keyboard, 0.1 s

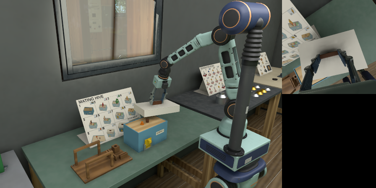R 110 528 1329, -15 95 26, 91 3 42, 69. Base. Camera 760, 0 34 94, 100 -1 0

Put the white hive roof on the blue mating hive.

> a13 r1 s19 i1 q3 x10
